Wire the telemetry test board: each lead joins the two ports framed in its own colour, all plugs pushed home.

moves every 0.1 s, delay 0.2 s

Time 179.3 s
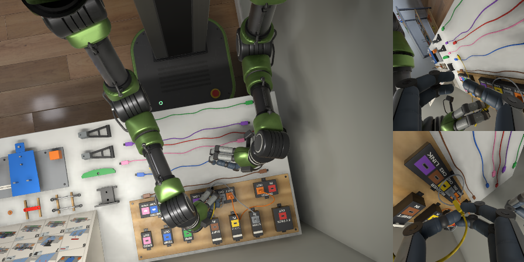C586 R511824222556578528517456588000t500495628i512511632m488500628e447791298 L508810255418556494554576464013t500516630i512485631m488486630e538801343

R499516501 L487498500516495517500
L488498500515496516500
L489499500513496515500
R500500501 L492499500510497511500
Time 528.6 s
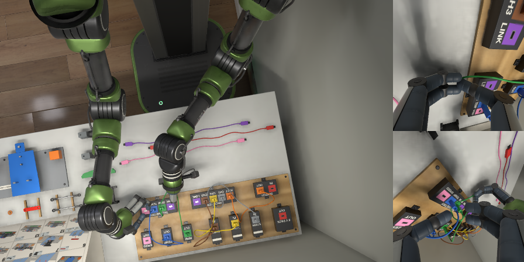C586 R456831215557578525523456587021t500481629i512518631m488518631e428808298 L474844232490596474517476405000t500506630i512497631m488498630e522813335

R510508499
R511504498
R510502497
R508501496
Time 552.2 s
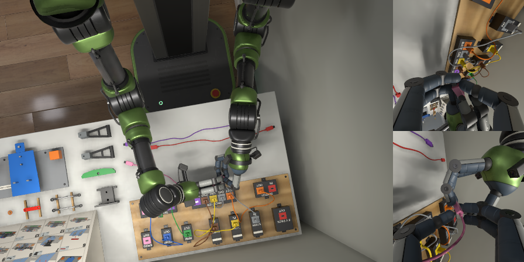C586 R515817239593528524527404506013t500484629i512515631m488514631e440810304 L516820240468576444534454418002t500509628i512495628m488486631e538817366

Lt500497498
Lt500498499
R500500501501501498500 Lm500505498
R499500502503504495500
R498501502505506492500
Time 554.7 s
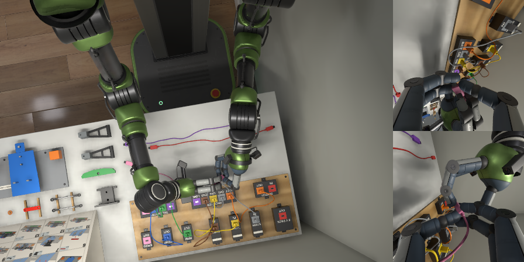C586 R515817239597516517516401497000t500494627i512511632m488501627e438812309 L516820240468576444534454418002t500509628i512494629m488486631e538817366

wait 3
Ri500484490 Lt500498499m500502500
Lt500499500m500501500
Lt500501500i500499500m500499500
Lt500503500i500497500m500498500
Lt500504500i500496500m500496500
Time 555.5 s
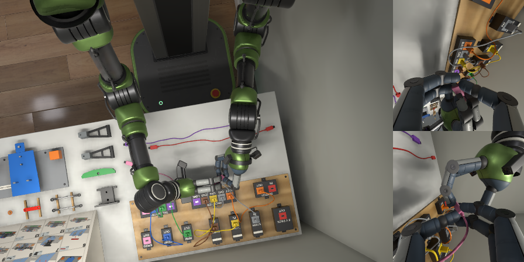C586 R515817239597516517516401497000t500494627i512510632m488501627e438812309 L516820240468576444534454418002t500509628i512494629m488485631e538817366

Lt500507500i500492500m500495499
Lt500508501i500488501m500493499
Li500488501m500497500
Rt500508496i500484489m500496498 Li500494501m500501500
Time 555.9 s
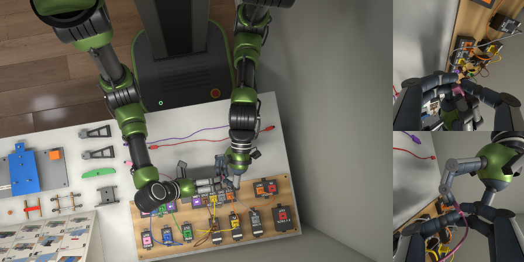C586 R515817239597516517516401497000t500494628i512510632m488501627e438812309 L516820240468576444534454418010t500513629i512490629m488482631e538817366

Lm500503500
L500499502i500501500
L502497505501498501500
R499499501 L505495509502495502500
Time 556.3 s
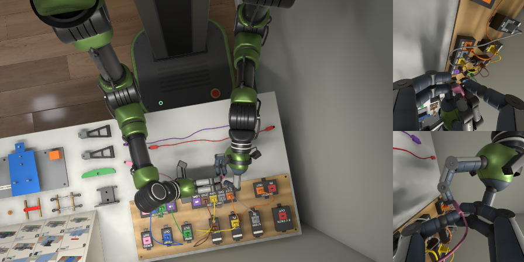C586 R515817239597516517516401497000t500494628i512510632m488500628e438812309 L516820240468576444534454418022t500519629i512480630m488480631e538817366

R495500499498498501500 L509491516504490504500
R489500496495496502500i500483488 L511488521505486506500t500497500i500504500m500504500
R479500491490493504500 L510487521508485508500t500496498i500502499m500503499
R471500487486490506500 L505488515510486510500t500499500i500500501m500501500
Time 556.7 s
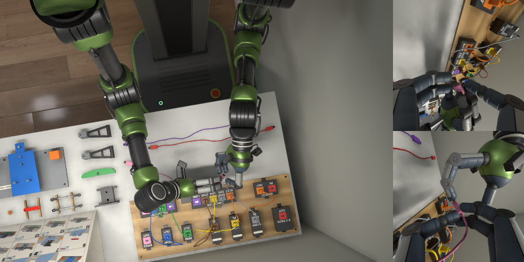C586 R514817239597516518517401497000t500494628i512510632m488500628e438812309 L518819243469577444539456419021t500519629i512481630m488481631e538817367

R464500484484488508500 L498492507513489513500t500497498i500502499m500503499
R462500483483487508500 L492494500515492515500t500491495i500507497m500507497
R461501483482487509500 L489495496517493516500t500500501i500501500m500501500
R461500483482487508500 L487495495517494517500t500496499i500504499m500503499
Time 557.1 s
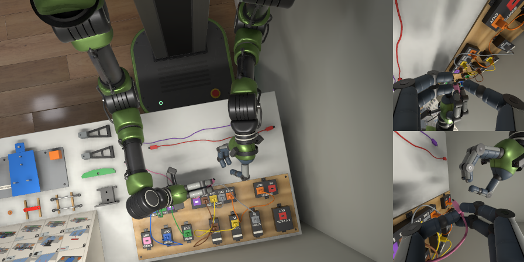C586 R506817235594524524522403513000t500494628i512510632m488500628e437811304 L520815248469579447556470423016t500516629i512483630m488484630e538817366

R461500484482487509500 L487496496517494517500t500505503i500498502m500497502
R461500484482487508500t500508497i500483487 L487496496516494517500t500503502
R462500484482487509500 L488496496516494516500
R461500484482487509500 L488496495516494516500
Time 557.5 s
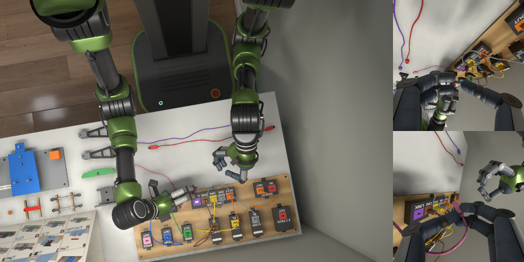C586 R493818229587539532527411536000t500494628i512510632m488500628e435808298 L516814247457581460566497425008t500513627i512487629m488487629e536818354

R462500484482487509500 L488496495517494517500
R461500484482487508500 L487497495517494517500
R462500484482487508500 L488497496517494517500
R462500484482487508500 L488496496516494517500
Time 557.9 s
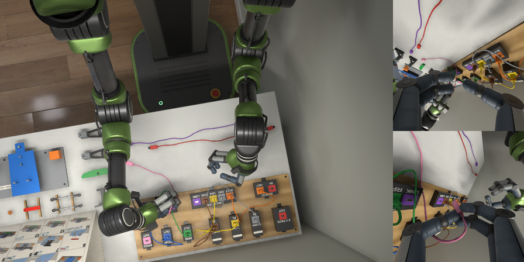C586 R479819223577554535528424558000t500494629i512510632m488500628e433807294 L511813245444577471569524431014t500516629i512485630m488485630e535816343

R462500484482487509500 L488496496516494517500
R463501485482487509500 L488497496516494517500
R466504486484488508500 L488497496516494517500
R472510489487490506500i500482486m500496497 L488497496516494517500
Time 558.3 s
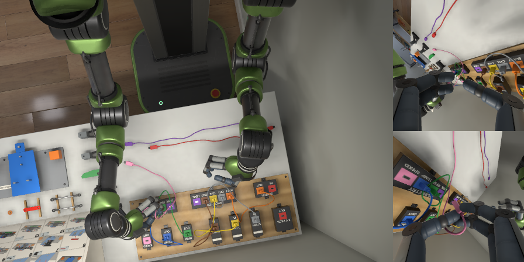C586 R466819217566568533523440577000t500494629i512510632m488500628e430805292 L506812244430569481566550444014t500516629i512485630m488485630e536815335

R482519493492494504500 L488497496516494517500
R491526497495497502500 L487498496516494517500
R498529500498499501500 L487498496516494517500
R500527502 L488498497516494517500
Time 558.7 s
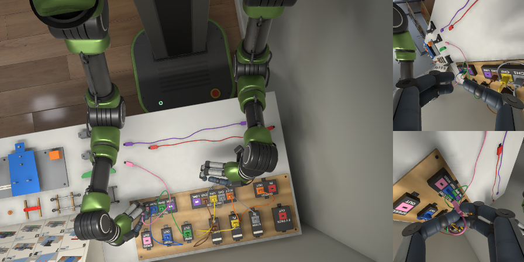C586 R456823212557577529517455588000t500494629i512510632m488500628e428805292 L502811242419557487557572460014t500516629i512485630m488485630e537813329

R501520502 L488497497516494516500
R500511501 L488497497516495516500
R500505501 L489498497515495515500
R500501501 L491498498512496513500
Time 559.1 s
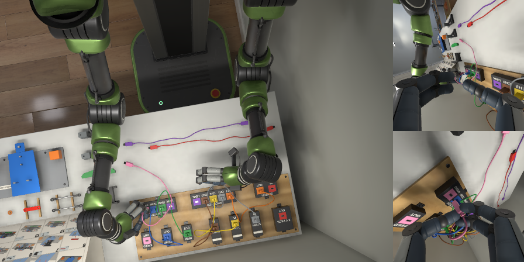C586 R455831212556578528516457589000t500494629i512510632m488500628e428807295 L498810241411544490545586476014t500516629i512485630m488485630e538812326

L494499499508497508500
Rt500507497i500482485
hold
L500499501
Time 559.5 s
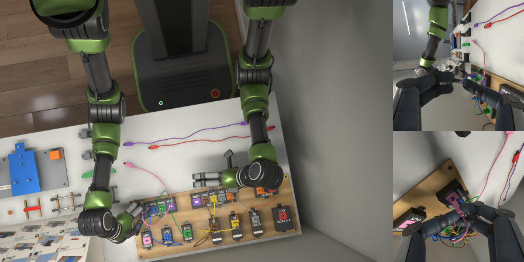C586 R455833212556578528517457589000t500494629i512510632m488500628e428807295 L494809239405529491529595494014t500516629i512485630m488485630e538811324

hold
hold
hold
hold
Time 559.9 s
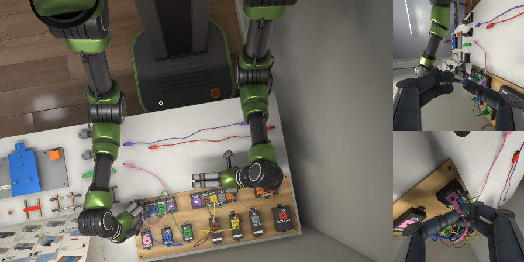C586 R455833212556578528517457589000t500493629i512510631m488500628e428807295 L493809239404528491528596495014t500516629i512485630m488485630e538811324

hold
hold
R499500502498501499500
R498502503497502498500
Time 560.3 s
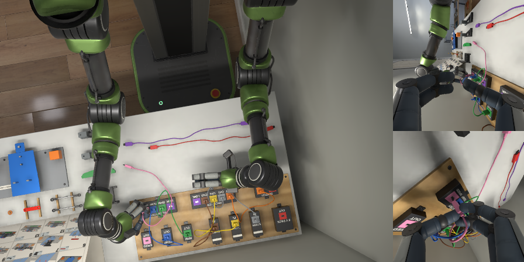C586 R455833212556578528517457589000t500493629i512510631m488500628e428807295 L493809239404528491529596495014t500516629i512485630m488485630e538811324

R499503503
R501503502498501499500
R503504501
R504505501
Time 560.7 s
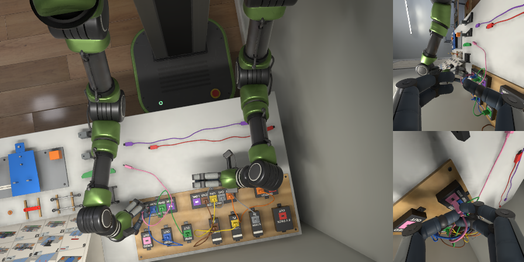C586 R455834213557578525517458589000t500493629i512510631m488500628e427808297 L493809239404528491529596495014t500516629i512485630m488485630e538811324

hold
Rt500509496i500481485m500495496
Rt500512494i500479483m500493495
Rt500514491i500478481m500491493
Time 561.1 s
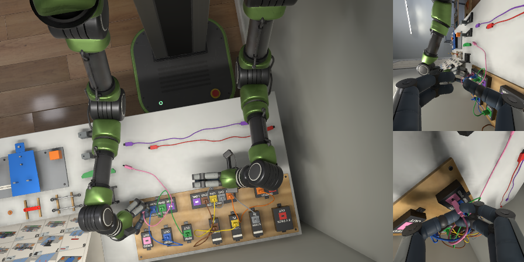C586 R455835213558578524517459590000t500493629i512510631m488500628e427809298 L493809239404528491529596495014t500516629i512485630m488485630e538811324

Rt500516489i500476479m500490492
Rt500519486i500475477m500488490
Rt500521484i500473476m500487489
Rt500524477i500475484
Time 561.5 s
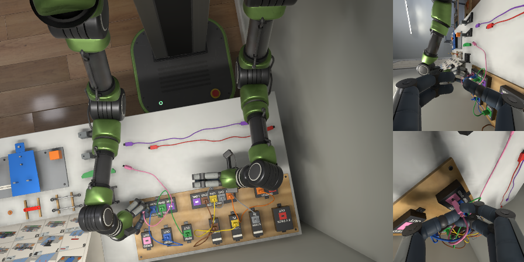C586 R456835213558578524518459590000t500494629i512510631m488499628e428809298 L493809239404528491529596495014t500516629i512485630m488485630e538811324

hold
hold
hold
Rt500521481i500473481m500489492
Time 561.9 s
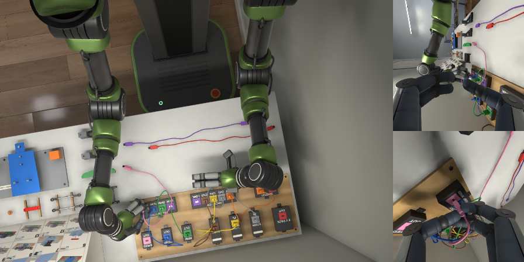C586 R456835213558578524518459590000t500496627i512512633m488497626e428809298 L493809239404528491529596495014t500516629i512485630m488485630e538811324

hold
hold
hold
hold
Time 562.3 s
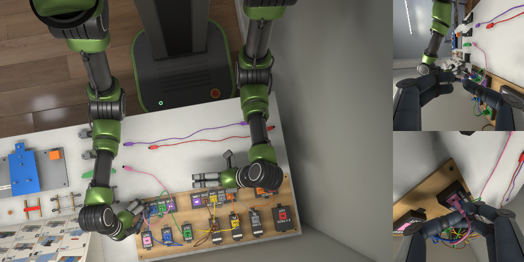C586 R455835213558578524517459590000t500497626i512512633m488497625e428809298 L493809239404528491529596495014t500516629i512485630m488485630e538811324

R502500502
R503500502
hold
hold
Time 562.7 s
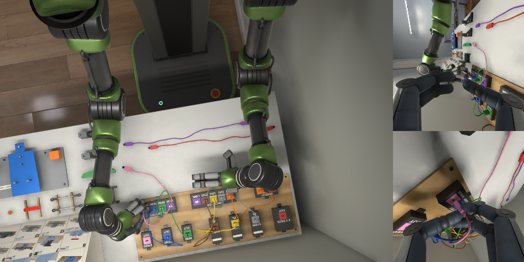C586 R456835213558578524517459590000t500497626i512512633m488497625e428809298 L493809239404528491529596495014t500516629i512485630m488485630e538811324

hold
hold
hold
hold
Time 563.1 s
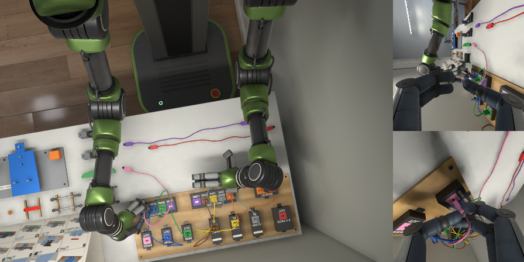C586 R456836213558578524517459590000t500497626i512512633m488497625e428809298 L493809239404528491529596495014t500516629i512485630m488485630e538811324

R501502502500499500500
R501504501500498500500
R501508501500496500500
R501511502500495500500
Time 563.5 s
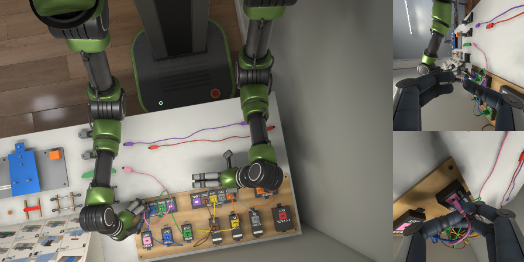C586 R456836213557578524517459590000t500497626i512512633m488497625e428809298 L493809239404528491529596495014t500516629i512485630m488485630e538811324

R502514502
R502515502
R502514503501499500500t500518484i500471480
hold
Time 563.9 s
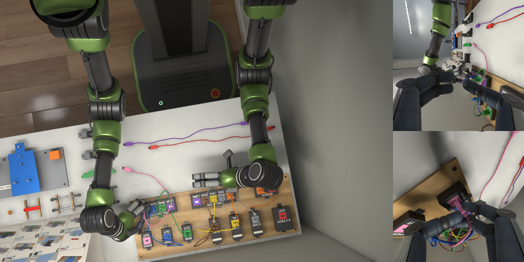C586 R456837212556578526513460591000t500498624i512514633m488496625e428808297 L493809239404528491529596495014t500516629i512485630m488485630e538811324

Rt500515490m500492495
hold
hold
R500509504
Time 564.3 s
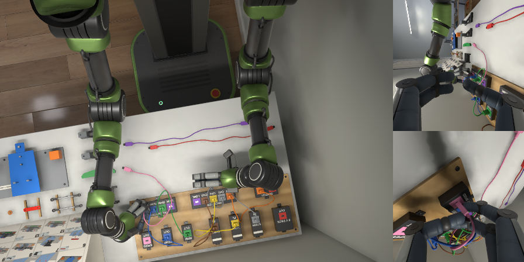C586 R456838212556578527512460591000t500501621i512515634m488494623e428808297 L494809239404528491528596495014t500516629i512485630m488485630e538811324

R499509503
R498508502
R497507502t500514490i500472482
R498504502500502499500t500508495i500475484m500498498
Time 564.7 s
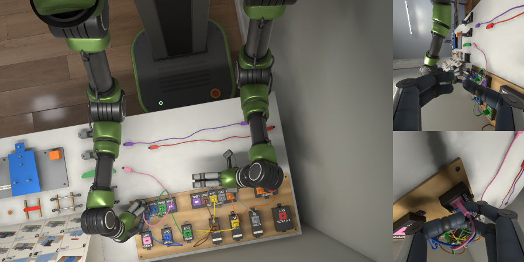C586 R456838212556578528512460591000t500501621i512515634m488495624e428808296 L494809239404528491528596495014t500516629i512485630m488485630e538811324

R499502502500503499500t500495503i500488492m500510504
R500501502t500485507i500497496m500518506
Rt500484508i500499496m500518506
R500500501
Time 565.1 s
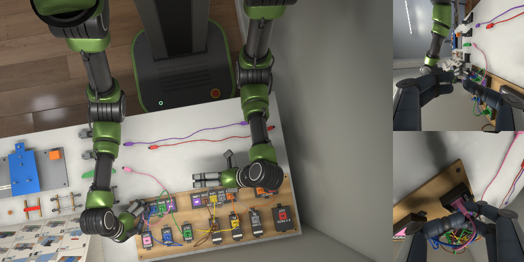C586 R456838212556578527513459590000t500500622i512515634m488496624e427808297 L494809239404528491528596495014t500516629i512485630m488485630e538811324

R499498500t500492504 L500499501
R499495501i500498498m500507502
R498493502m500505502
R497487505i500498498
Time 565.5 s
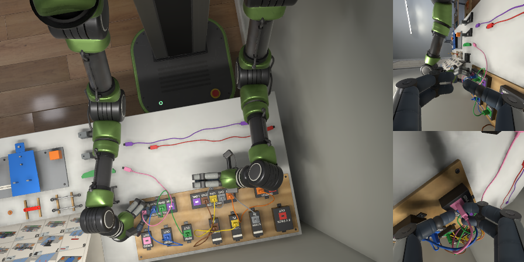C586 R456839212557578527514459590011t500486629i512515631m488512630e427808297 L493809239404528491529596495014t500516629i512485630m488485630e538811324

R494481507i500498499m500499500
R491469508i500499501
R487460510i500500501
R486456518i500501501
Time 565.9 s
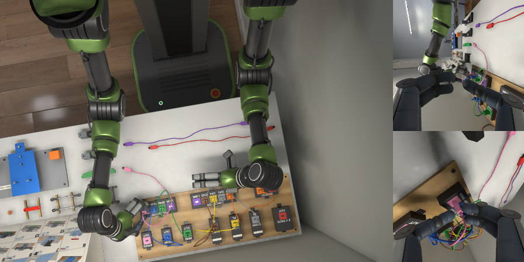C586 R455835213557578526514459590013t500485630i512514629m488516631e427808298 L493809239404528491529596495014t500516629i512485630m488485630e538811324

R488460527
R492469530
R495478527
R497487518
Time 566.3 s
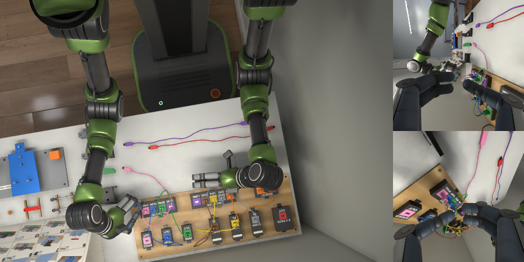C586 R450822218557578526514460590012t500485630i512514630m488514631e426808298 L493809239404528491528596495014t500516629i512485630m488485630e538811324

hold
hold
hold
hold
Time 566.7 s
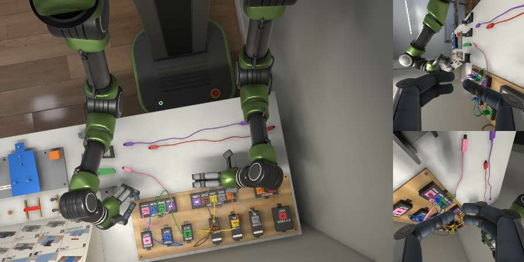C586 R449816225557578526514460590012t500485630i512514630m488514631e425810300 L493809239404528491529596495014t500516629i512485630m488485630e538811324

hold
R498502507499500504500t500495500i500504501m500504500 L500499501501499501500
R496506513497501508500 L500500501502499502500
R492511522494501513500t500496500i500504500 L500500501502499503500
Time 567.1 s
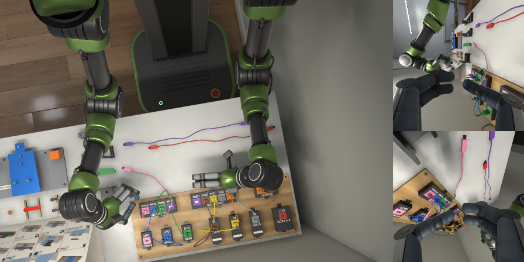C586 R449816225557578526514459590012t500485630i512514630m488514631e425810300 L493809239404528491529596495014t500516629i512485630m488485630e538811324

R490515528492501517500
R488517532492501520500
R488519533492501521500
R488520532492502521500
